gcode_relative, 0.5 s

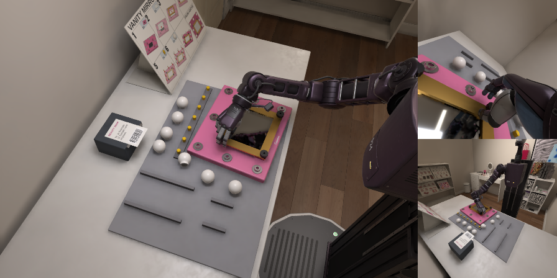R 481 -97 63, 8 25 -97, 34 90 26, 28, tips 12 23 102, 22 62 106, 5 64 105, -9 34 54, -18 33 49. Base. Camera 373 517 943, 15 -55 -82, -95 -32 4

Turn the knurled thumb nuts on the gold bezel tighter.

G91 G1 X0.0 Y0.4 Z0.1 A0.0 B0.0 C0.0 S46.4
M100 (thumb) 2.6 -7.2 1.2
M100 (index) -1.8 -0.4 -0.1
M100 (middle) -0.9 -3.4 0.3
M100 (base) 0.1 0.0 0.0
